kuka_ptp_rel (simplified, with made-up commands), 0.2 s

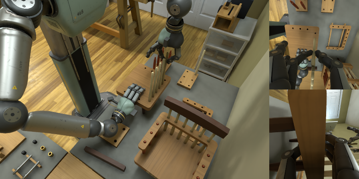R joints 51 54 -105 94 15 50 50, 428 -68 133, 1 100 1, -1 -1 100, 20, tips 0 -19 145, 23 18 146, 0 18 146, -23 18 146. L joints 123 10 -117 97 -66 32 -6, 506 20 308, -3 0 -100, 100 -3 -3, 3, tips 0 11 145, 23 -78 145, 0 -10 146, -23 -78 145. Torso joints 812. Base. Camera 694 -522 823, -33 52 -79, 84 54 0

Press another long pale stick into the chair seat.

R: GRIP(4.8)
L: PTP_REL {A1 -0.62, A2 -0.15, A3 -0.15, A4 -0.02, A5 0.27, A6 -0.63, A7 0.17}
L: GRIP(0.0)
